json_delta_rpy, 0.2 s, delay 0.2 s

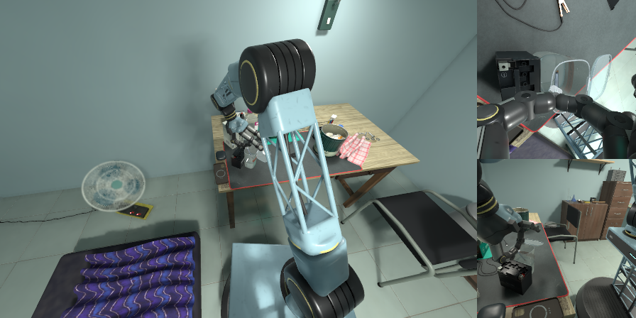R 659 187 889, -19 -43 -88, -37 -80 47, 0, tips 0 -12 158, 30 105 171, 0 7 160, -30 106 170. Base. Head 2 48. Camera 19 206 1496, 67 2 -74, 3 -100 0

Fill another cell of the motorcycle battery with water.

{"arm": {"position": {"x": 1.4, "y": 3.5, "z": 4.0}}}
